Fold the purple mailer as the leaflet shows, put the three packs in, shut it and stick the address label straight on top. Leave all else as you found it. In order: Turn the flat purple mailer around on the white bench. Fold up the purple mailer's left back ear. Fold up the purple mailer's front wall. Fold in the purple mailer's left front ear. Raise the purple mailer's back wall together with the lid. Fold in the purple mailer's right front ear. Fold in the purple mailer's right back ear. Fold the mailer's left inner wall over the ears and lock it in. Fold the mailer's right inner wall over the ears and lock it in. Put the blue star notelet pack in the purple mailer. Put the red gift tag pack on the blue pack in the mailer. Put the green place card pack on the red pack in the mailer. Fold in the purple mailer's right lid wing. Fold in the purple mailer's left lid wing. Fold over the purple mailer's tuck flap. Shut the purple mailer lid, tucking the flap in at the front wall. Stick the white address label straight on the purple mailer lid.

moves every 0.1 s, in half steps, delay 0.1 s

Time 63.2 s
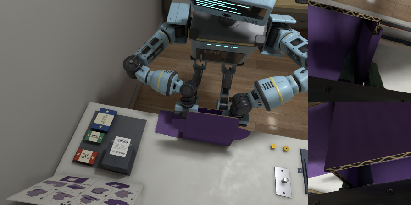C557 R516750371488584448598500478003e455703437 L573749367497600490597500477015e642660385

L497494477471500504500e510498501
L495492473468500508500
L495492473468500508500e507500501
L495496473467500506500e510510497
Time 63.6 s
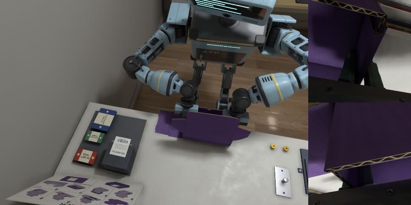C557 R516750371488584448598500478003e455703437 L572747362492595469597500477015e644659386

L495498473467500506500e504514495
L494502476472500506500e498508496
L495504482480500504496
L496508488488500504500
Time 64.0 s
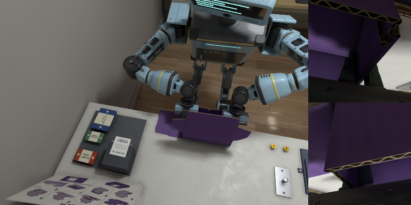C557 R516750371488584448598500478003e456703437 L571746358488586450597500477014e645661385

L499510494496500500497
L500510496
L498508496500500500497
hold
